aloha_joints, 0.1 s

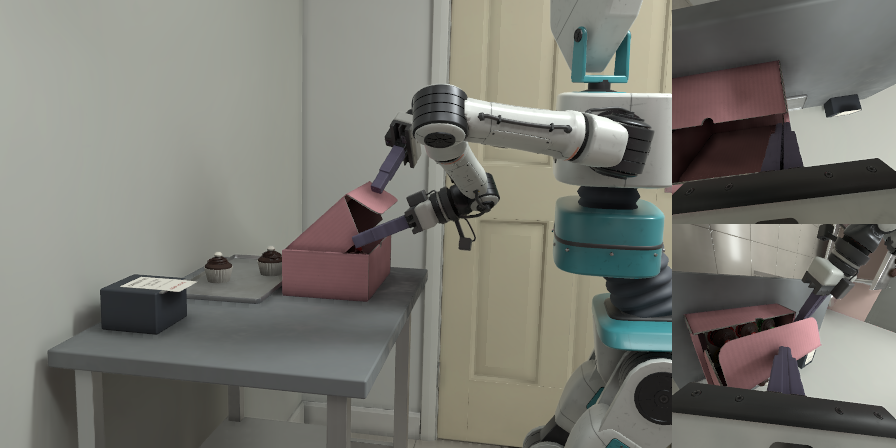R joints 86 49 -75 110 -84 55 -113, 509 -47 217, 31 67 -67, 0 71 71, 0. L joints 102 25 -125 131 -163 91 -58, 515 102 125, 91 0 -42, 0 100 0, 2. Torso joints 331. Base. Camera 191 1599 418, 24 -96 -17, -97 -24 1
[1.773, 0.441, -2.174, 2.292, -2.847, 1.585, -1.004, 0.01, 1.505, 0.863, -1.308, 1.913, -1.457, 0.957, -1.974, 0.00, 0.331, 0.000, 0.000, 0.000]

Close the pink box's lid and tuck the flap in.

[1.775, 0.448, -2.170, 2.289, -2.830, 1.565, -1.010, 0.00, 1.519, 0.833, -1.258, 1.723, -1.332, 1.046, -2.154, 0.00, 0.330, 0.000, 0.000, 0.000]
